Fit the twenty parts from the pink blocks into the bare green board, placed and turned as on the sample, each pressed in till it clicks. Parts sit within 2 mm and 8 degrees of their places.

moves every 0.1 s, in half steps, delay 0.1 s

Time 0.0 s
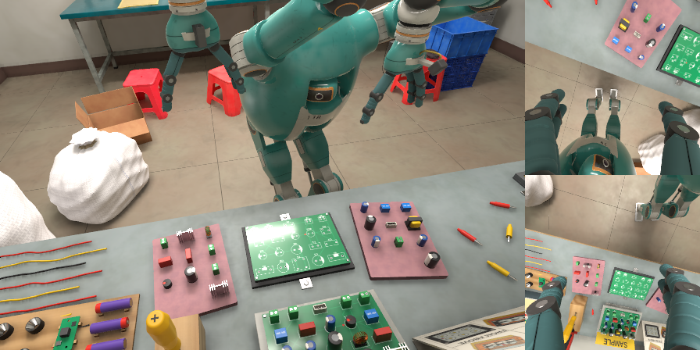C542 R468570387500600500588500548126t500425646i512574647m488574647e535533412 L566591403500600500412500452126t500575645i512426647m488426647e623544450

hold
R500494502e499504492 L500494500
R500480502e497504482 L500478502e498494498
R498464502498500500500e494496477 L498460502498500498500e498486498
R498450502e491484481 L498448502e494472502
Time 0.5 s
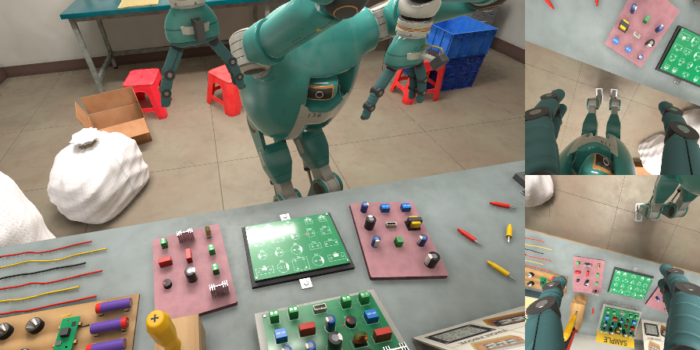C542 R468566388500600499588500548126t500425646i512574647m488574647e534533409 L566586403500600499412500452126t500575645i512426647m488426647e623542450

R498442504498500498500e487476487 L498442502498500500500e492460505
R500448502e489474493 L500448502e491460509
R500456502e490474499 L500456500e491462509
R500464500e492476501 L500464500e491464509
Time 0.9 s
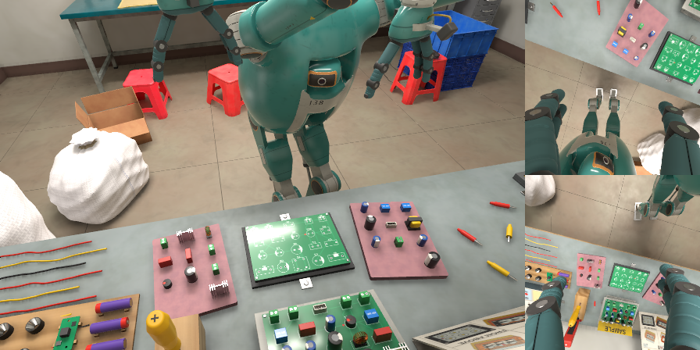C542 R468554388501600498588500548126t500425646i512574647m488574647e531527408 L565573404500600498412499452126t500575645i512426647m488426647e621533452

R500466500e492480501 L500466500e489466511
R500468498e492484503 L500470498e487468513
R502480496502500502500e494492505 L502482498502500500500e487474515
R505498492504500502500e500508502 L502502496504500502500e494494505
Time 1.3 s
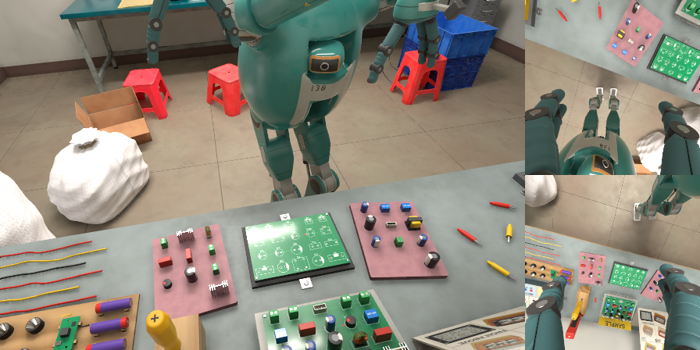C542 R468547388501600499588500548126t500425646i512574647m488574647e530523409 L565567403500600499412500452126t500575645i512426647m488426647e618526455

R504508494 L502512496e500508498
R502506496
hold
hold
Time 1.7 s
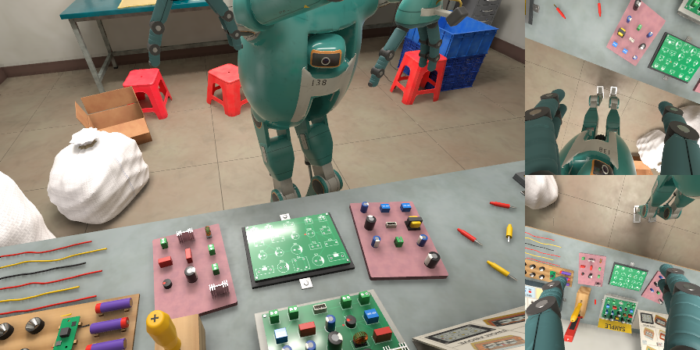C542 R469548387500600500588500548126t500425646i512574647m488574647e530525408 L566569403499600500412499452126t500575645i512426647m488426647e618527454

hold
B502498498
B505493494
B508487490
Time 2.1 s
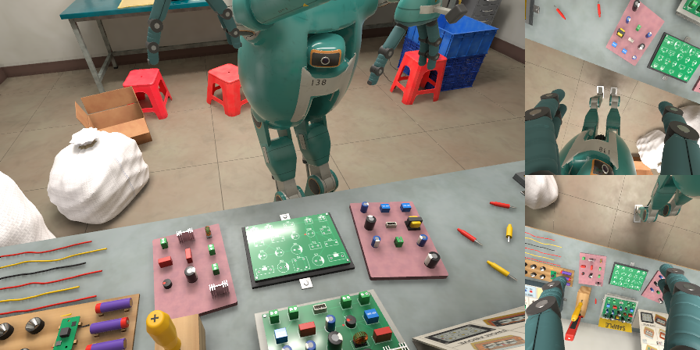C542 R467548387500600500588500547126t500425646i512574647m488574647e529525407 L565568402499600500412499453126t500575645i512426647m488426647e617527452

B512482485
B515477481
R498500498 B518473478
B520470476
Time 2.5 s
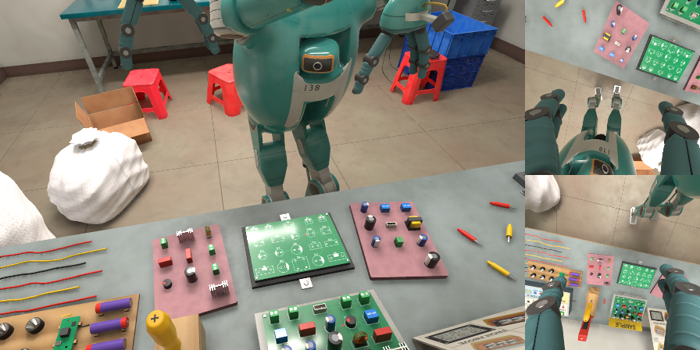C542 R455548380500600500591500542126t500425646i512574647m488574647e517525397 L553568389499600500409499458126t500575645i512426647m488426647e608527437

B521468473
B522465471
B523464470
B524464470
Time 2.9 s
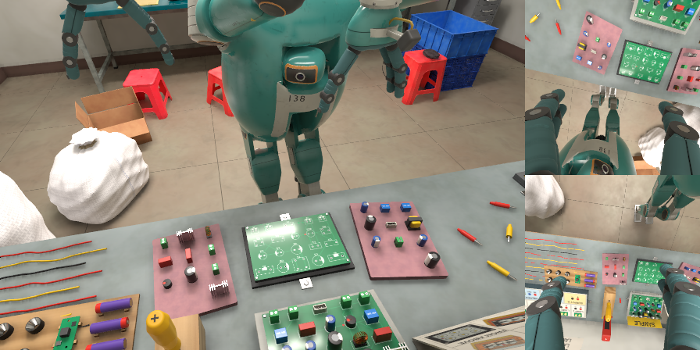C542 R435548371500600500594500534126t500425646i512574647m488574647e499524382 L534568372499600500406499466126t500575645i512426647m488426647e593527415

B523465471
B522466472
B521468473
B519471476
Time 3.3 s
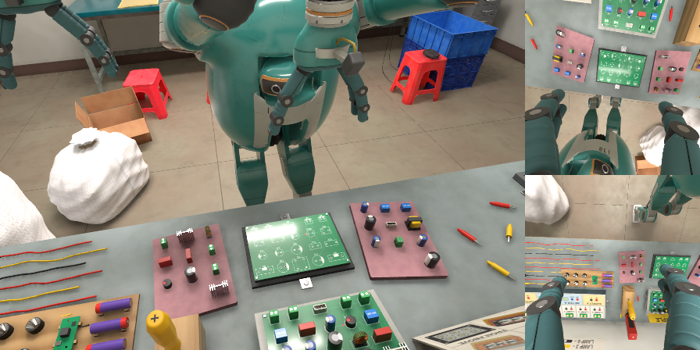C542 R415548363500600500597500526126t500425646i512574647m488574647e480524369 L513568355499600500403500474126t500575645i512426647m488426647e576527393

B517474479
B514479483
B511484486
B507489490
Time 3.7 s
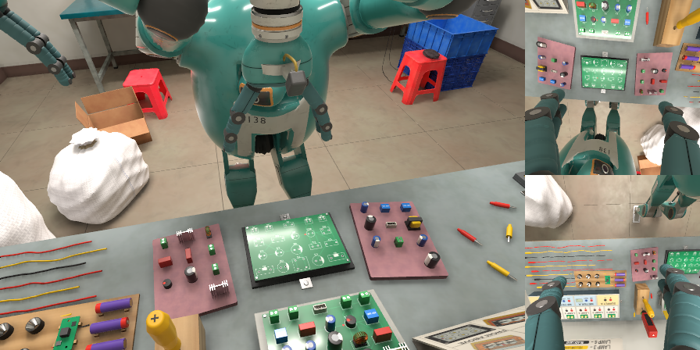C542 R401548359500600500598500520126t500425646i512574647m488574647e467524362 L499568346500600501402500480126t500575645i512426647m488426647e564527380

B504494495
hold
hold
hold
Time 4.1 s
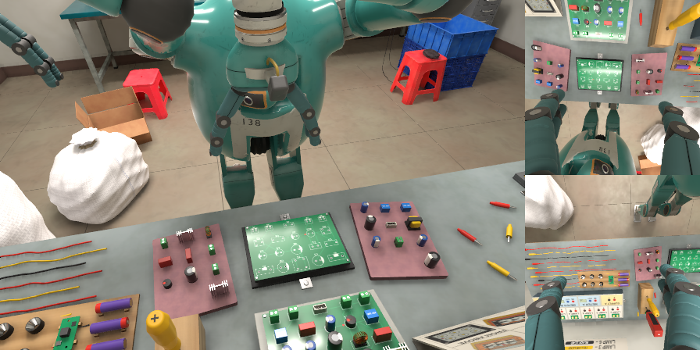C542 R400548359500600500598500519126t500425646i512574647m488574647e464524361 L497568345499600500402500480126t500575645i512426647m488426647e562527378

hold
hold
hold
R500500502
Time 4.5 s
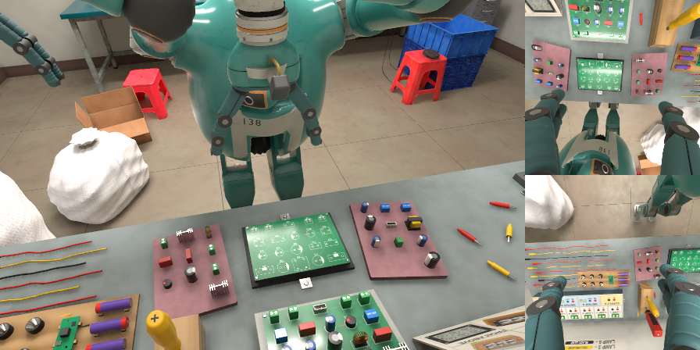C542 R399548359500600500598500519126t500425646i512574647m488574647e465524361 L497568345499600500402499480126t500575645i512426647m488426647e562527378

R496502506502502502500
R489504511506506502500
R485506515510508505500e487520487
R482506521511510507500e483526485
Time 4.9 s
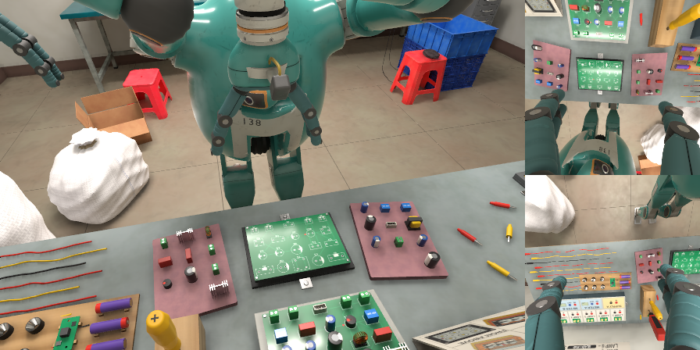C542 R397549361498600504599501516126t500425646i512574647m488574647e463527359 L497568345499600500402499480126t500575645i512426647m488426647e562527378

R480508528515512507500e481530482
R475508534519516510500e478536480
R473508540521518512500e474542478
R472502546523520514500e470544479
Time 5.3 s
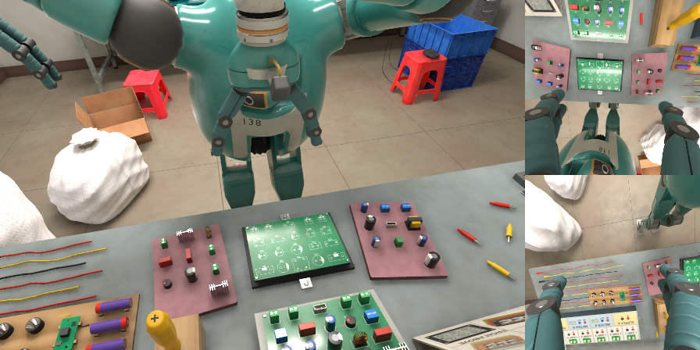C542 R392550369492598518600507505126t500425646i512574647m488574647e458534355 L497568345499600500402499480126t500575645i512426647m488426647e562527378

R474500550527524514500e466552479
R477496556531526517500e461558481
R481492559535526519500e457566482
R485488559534528521500e453570484
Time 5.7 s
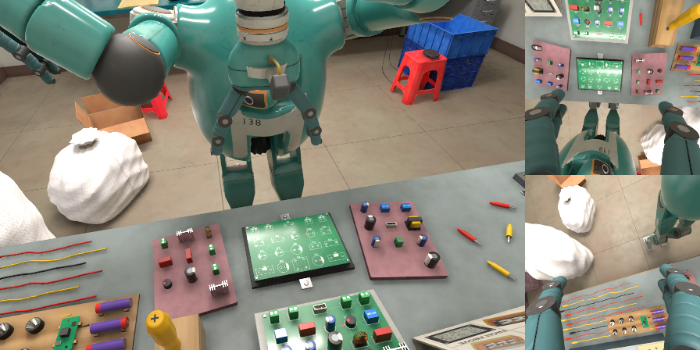C542 R387549382485590542597521489126t500425646i512574647m488574647e449547351 L497568345499600500402499480126t500575645i512426647m488426647e562527378

R493482560536532521500e447572488
R501474558538534523500e442576493
R510468555540534523500e440578501
R520466550542536525500e435580507
